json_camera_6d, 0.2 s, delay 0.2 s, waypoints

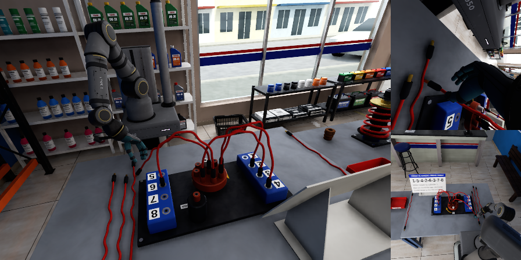R -227 115 750, 33 94 2, 47 -19 86, 28, tips 12 19 104, 18 60 105, 3 59 105. Base. Camera 531, -5 -87 -48
{"arm": {"position": [-0.227, 0.115, 0.750], "rotation": [-0.815, 0.278, 0.508, 0.473, -0.186, 0.861], "gripper": 0.028, "thumb": [0.012, 0.019, 0.104], "index": [0.018, 0.060, 0.105], "middle": [0.003, 0.059, 0.105]}, "base": [0.000, 0.000, 0.000]}

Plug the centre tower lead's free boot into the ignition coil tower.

{"arm": {"position": [-0.230, 0.124, 0.752], "rotation": [-0.816, 0.277, 0.507, 0.473, -0.185, 0.861], "gripper": 0.028, "thumb": [0.012, 0.019, 0.104], "index": [0.018, 0.060, 0.105], "middle": [0.003, 0.060, 0.105]}, "base": [0.001, 0.001, 0.000]}
